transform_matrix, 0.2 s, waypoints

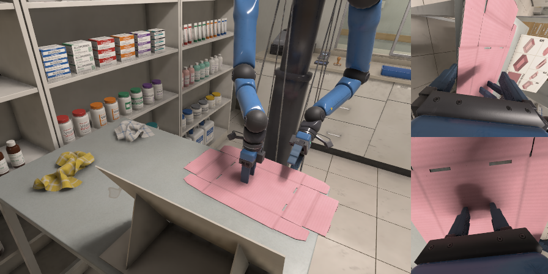R 476 27 835, 0 0 -100, -100 1 0, 47. L 368 159 866, 76 -7 -64, 64 -5 77, 94. Base. Camera 1242 257 1439, -76 -41 -50, -50 87 4
right matrix: -0.007 -1.000 0.003 0.476 -1.000 0.007 0.000 0.027 0.000 -0.003 -1.000 0.835; gripper: 0.047
left matrix: 0.085 0.641 0.763 0.368 0.996 -0.054 -0.066 0.159 -0.001 0.766 -0.643 0.866; gripper: 0.094
base: 0.000 0.000 0.000

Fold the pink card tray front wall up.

right matrix: -0.006 -1.000 0.004 0.474 -1.000 0.006 -0.001 0.026 0.001 -0.004 -1.000 0.825
left matrix: 0.085 0.640 0.763 0.382 0.996 -0.052 -0.067 0.158 -0.003 0.766 -0.642 0.886
